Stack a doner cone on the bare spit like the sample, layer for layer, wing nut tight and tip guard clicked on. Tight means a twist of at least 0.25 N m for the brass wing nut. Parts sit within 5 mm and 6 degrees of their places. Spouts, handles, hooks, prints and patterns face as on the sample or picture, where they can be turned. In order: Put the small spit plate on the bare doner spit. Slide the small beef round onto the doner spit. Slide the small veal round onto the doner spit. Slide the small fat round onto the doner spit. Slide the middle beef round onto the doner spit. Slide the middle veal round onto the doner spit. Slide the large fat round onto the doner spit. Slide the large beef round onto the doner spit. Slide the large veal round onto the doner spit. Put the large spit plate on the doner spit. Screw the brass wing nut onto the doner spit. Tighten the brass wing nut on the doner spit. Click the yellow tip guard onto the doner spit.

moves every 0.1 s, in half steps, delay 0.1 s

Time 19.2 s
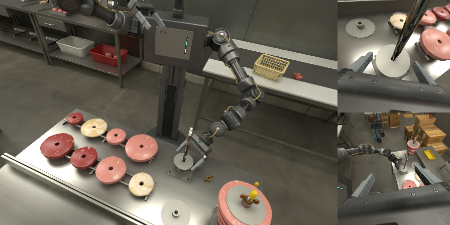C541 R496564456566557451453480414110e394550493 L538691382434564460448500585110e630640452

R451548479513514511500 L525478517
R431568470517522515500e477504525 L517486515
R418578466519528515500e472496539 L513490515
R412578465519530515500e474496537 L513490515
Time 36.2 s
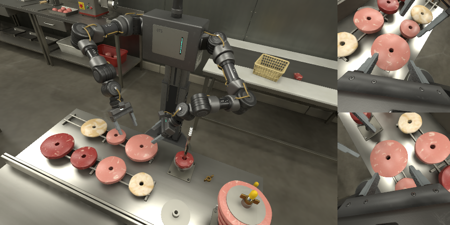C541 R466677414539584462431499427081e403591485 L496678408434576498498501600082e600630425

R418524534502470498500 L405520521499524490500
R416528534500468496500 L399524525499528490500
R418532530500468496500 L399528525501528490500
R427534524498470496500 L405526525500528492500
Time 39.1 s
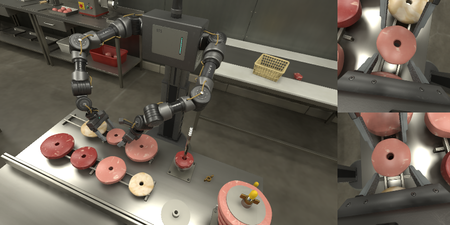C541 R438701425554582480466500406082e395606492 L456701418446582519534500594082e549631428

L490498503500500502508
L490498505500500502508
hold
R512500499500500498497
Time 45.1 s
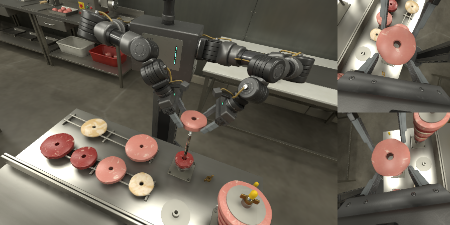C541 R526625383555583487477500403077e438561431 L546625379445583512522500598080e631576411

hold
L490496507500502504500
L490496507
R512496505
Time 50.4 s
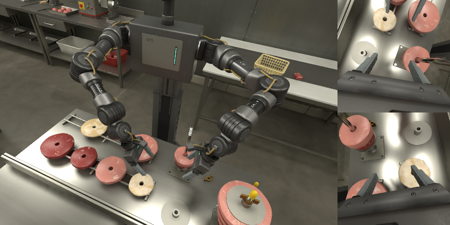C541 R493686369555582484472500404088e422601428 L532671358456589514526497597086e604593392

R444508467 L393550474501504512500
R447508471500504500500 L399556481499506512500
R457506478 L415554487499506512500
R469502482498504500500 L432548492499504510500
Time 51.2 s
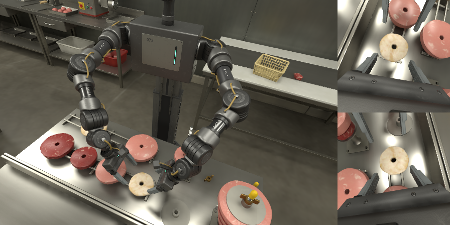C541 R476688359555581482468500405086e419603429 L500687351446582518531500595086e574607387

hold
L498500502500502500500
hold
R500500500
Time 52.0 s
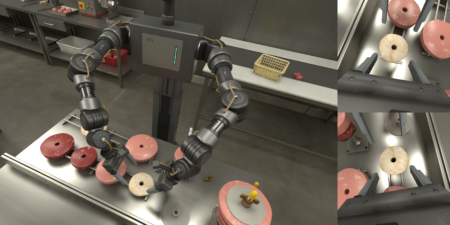C541 R476688359555582482468500405086e419603429 L500688351446582518532500595086e574607387

R500520500 L500520498
R500542498 L500542498
R498556498 L500556498
R500556498 L500558498
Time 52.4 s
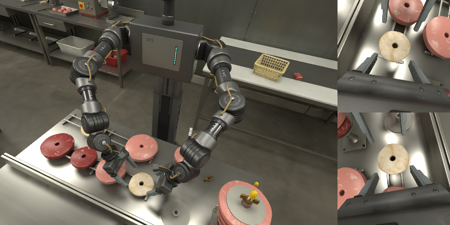C541 R476694359555582482468500405086e420607429 L500694351446582518532500595086e572610387

R500544498 L500546500
R504526500 L496528502
R508512498 L492512504
R514502497 L486504505
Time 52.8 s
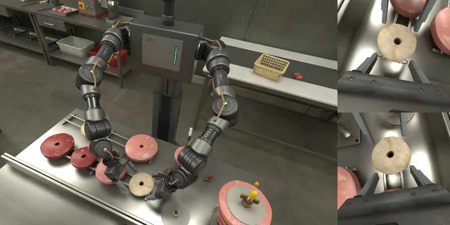C541 R476702359555582482468500405086e425614429 L499702351446582518532500595086e568616388

R518500495500500500497 L484502505500500500497
R516500497500500500496 L486500505
R510500499 L490498501498498500496
L488498503
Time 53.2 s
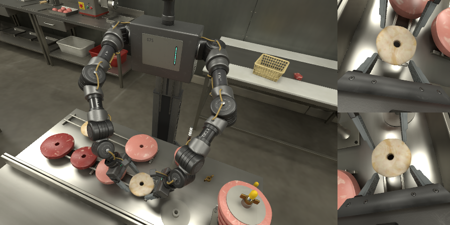C541 R478702358554582482468500405084e428615428 L498702351446582518532500595084e566616388

L488498503500500502500
hold
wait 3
R510496499500500498497 L490494503
R510488499500500498496 L490488503
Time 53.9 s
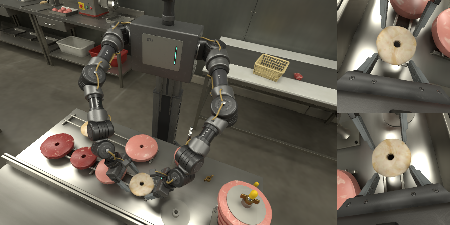C541 R478702358554582482468500405083e428615428 L498702351447583518531500595083e566616388

R512474499500498498508 L490472505
R514458501500498498508 L490458505
R524442503 L500440508
R536428506 L512430509
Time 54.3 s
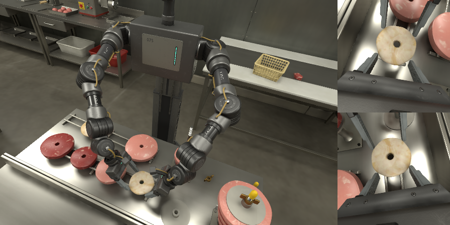C541 R478697358553583482468500405081e427611428 L498697351447583517531500595083e569613388

R554414507 L531414512
R570402508 L545402512
R578396510 L555396515
R580394510 L557394515
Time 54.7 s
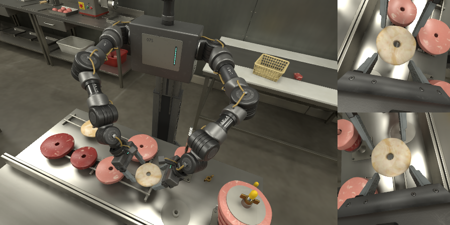C541 R487680359553583482468500405081e425599427 L507680352447583517531500595083e581603387

R577394512 L553394515
R575392512 L553394515
R575394514498498496500 L551394517502502504497
R577394516498498496508 L553394517502502504496
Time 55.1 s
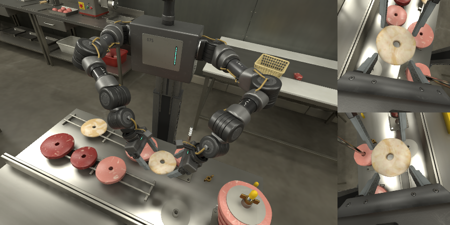C541 R500659361553583482468500405081e429586426 L520659354447583517531500595083e596590390

R577394518 L553394521502502504508
R577394522 L555394525
R577398528498496496500 L552398533502498502508
R574404538498494496500 L552404543
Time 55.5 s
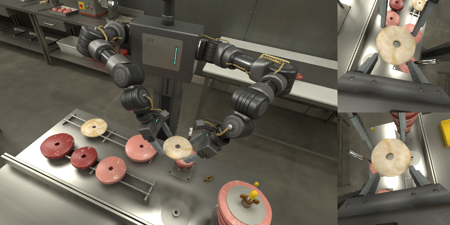C541 R513638364553583482467500405081e436573428 L533638358446582517531500595082e608579396

R569420556498492496500 L549420561502494502500
R564442571498488498500 L542442578502492502500
R548476575498486498500 L528476584502490502500
R533500566500488496500 L510502575502492504500
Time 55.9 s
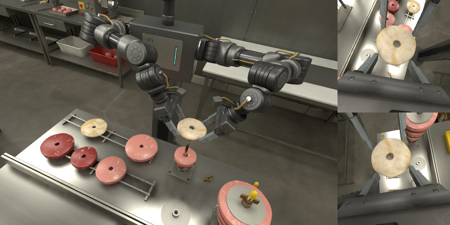C541 R524624375554583484472500404081e440562430 L545625370446583514526501597082e622574405

R518512543500490496500 L497512552502496504500
R511510521 L489508525
L487504511
L490502507500502502500
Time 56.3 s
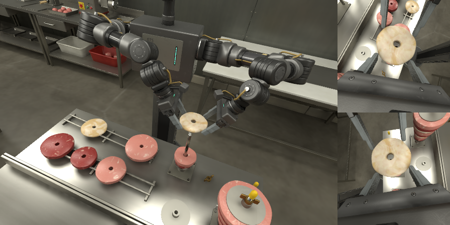C541 R526626383555583487476500403081e438561431 L547626378445583512522500598082e631577411

R514498505
hold
hold
hold
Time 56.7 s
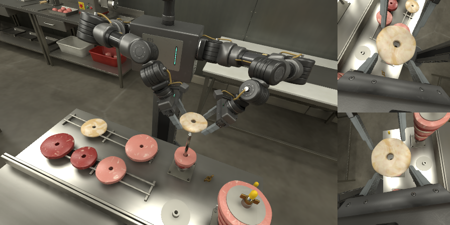C541 R526626383554583487477500403081e437562431 L547627379445583512522500598082e631578412

hold
R510502503 L488504503
R512510505 L488512507
R512532505 L490532507
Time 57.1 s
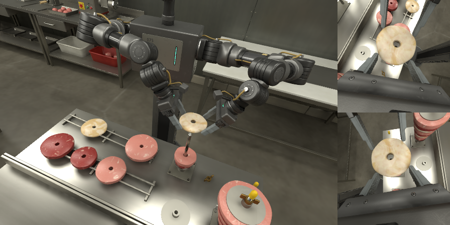C541 R526627383555583487477500403081e437562431 L547627379445583512522500598082e631578412

R512556503 L490556505
R512584501e501552484 L488584501
R512602501e505564482 L488602501
R514614501e507574482 L490612501
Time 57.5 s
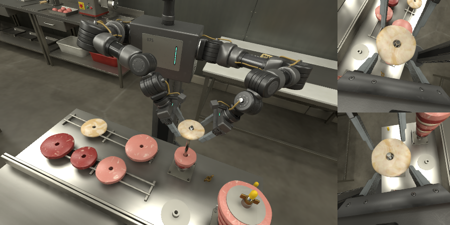C541 R526640384555583487477500403080e437568429 L546641379445583512521500598082e632583411

R514614503 L490612503
R514612503 L490612505
R514608503 L490610505e491544487
R512596503 L490596503
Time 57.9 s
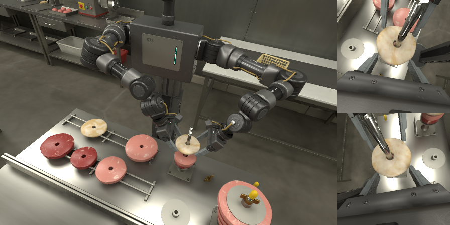C541 R526664384555583488477501403081e438583426 L547664379445583512521500598082e632593410

R512580503 L488582503
R512554501 L488556503
R512530503498498496517 L490532505500502504515
R512512503 L490512505
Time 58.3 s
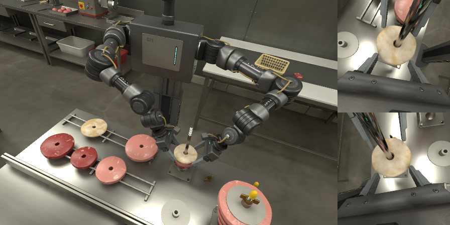C541 R526679383555583487477500403081e440595425 L547679379445583512522500598082e630599409

hold
hold
hold
L502500500
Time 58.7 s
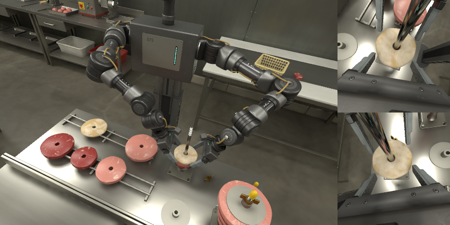C541 R528679384556582487478500403098e440597425 L545680379444582513522500597097e630601408

R496500502 L504500498
R492500504 L508500498
R488500503 L510500499
hold
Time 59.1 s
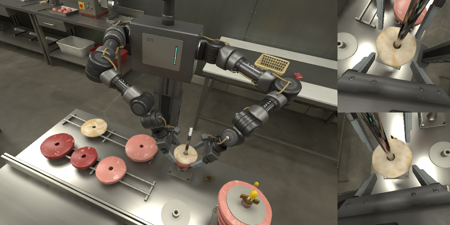C541 R527680384556582487478500403098e439597425 L546680379444582513523500597097e630601409

hold
hold
R498498500 L502498500
R496496502 L504496500
R492494502 L506492498
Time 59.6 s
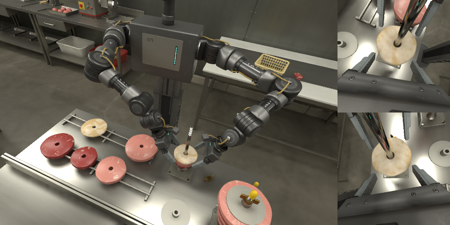C541 R526679384556582487478500403098e438597425 L547680379444582513522500597097e631601409

R486492503 L508486498
R474492503 L506470500500500498500
R462494504 L502450502
R442500503 L488422505500500498500
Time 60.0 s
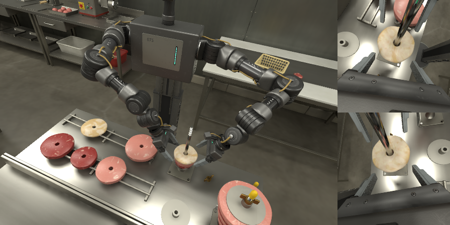C541 R522678385556582487478500403098e435596425 L549675379444582513522500597097e632599410

R422504502 L474402509502500496500
R406508501 L460392508
R398510503500498502500 L448394505502500496500e471444478
R390510502 L432404502
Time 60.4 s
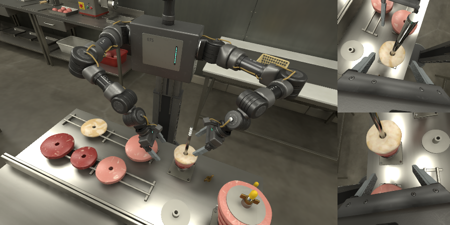C541 R506679385556582487478500403098e423595427 L543656380446583513522499598097e631592409

R384510502 L420416502500500496500
R380510504502500500500e418488532 L410436499
R378512504 L398454497500498498500
R380512502502498502500 L390478496
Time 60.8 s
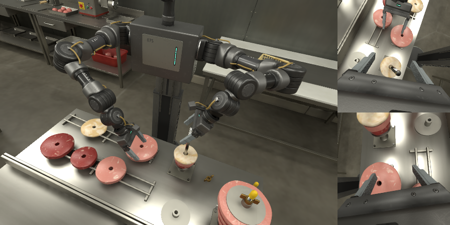C541 R482681386555582488478500402098e405594433 L526640380448584513522498598097e620582402

R384512502 L384494496
R388510502 L382514496498498502500
R394510502 L384526496
R402510503 L386538496
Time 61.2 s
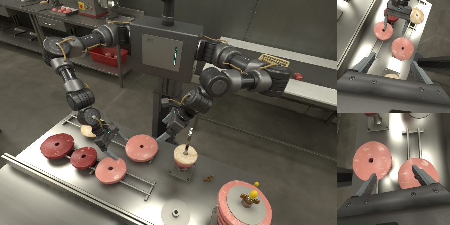C541 R458684387555583489479500402098e392592441 L503640380448584512520498598097e601580393

R408508501500500502500 L388544498
R414508501 L392552498
R418508500 L396556499498498502500
R422508502e471510521 L398564501e400530493
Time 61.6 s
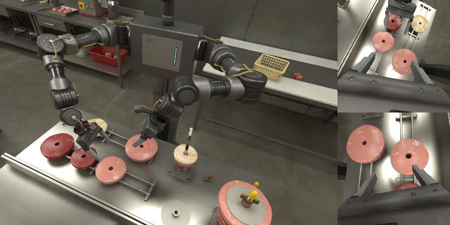C541 R439685388554583489479500402098e384592447 L480649380448584512520499598097e579585387

R426506502500498502500e477510521 L400566501e400534497
R428506502e483506517 L402568503
R430508502e485504513 L404572505
R434506501 L408574503
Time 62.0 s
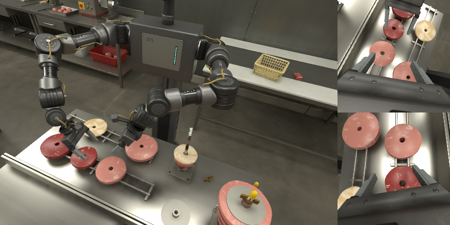C541 R424687388554583489480500402098e379594451 L459663381447584512520499598097e558592386

R436506501e487510511 L408578505
R436504501e489512511 L410576505
R438506503 L413576507
R448506501 L425568508
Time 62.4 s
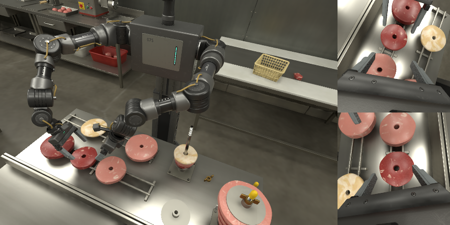C541 R410688388554583489480500402098e376596454 L440678382447584512520499598097e537602392

R460506502 L440556507
R476502501 L464536502
R488500499 L484518499498500502500
L496508498
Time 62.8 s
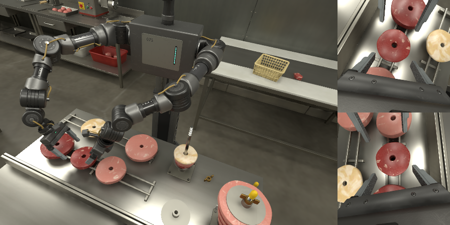C541 R403689389554583489480500402098e376597454 L428688384447584511520499598097e521609400

hold
hold
hold
L500500500
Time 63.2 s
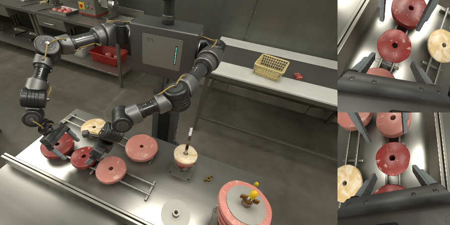C541 R403689389554584489480500402098e376597454 L428689384446584511520500598097e520610401

hold
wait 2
R500506500 L500508500
R500518500 L500518500
R500536500 L500536498
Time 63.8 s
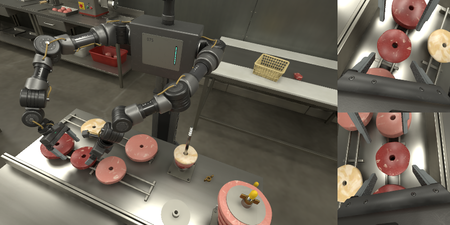C541 R403689389554584489480500402098e376597454 L428689383446584511520500598097e520610401

R500548500 L502548496
R500548500 L502552498
R500538498 L500540500
R504522498 L496524502
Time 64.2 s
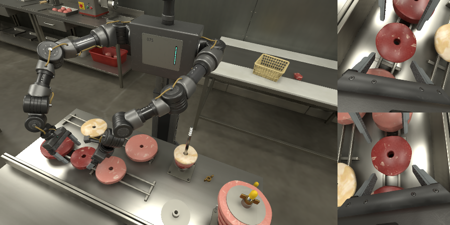C541 R402698389554584489480500402098e378603453 L428698383446584511520500598097e517616404

R510510501 L492510504
R516502499 L486502505
R518500497500500500497 L484500503498500500497
R514500497500500500496 L486500503498500500496
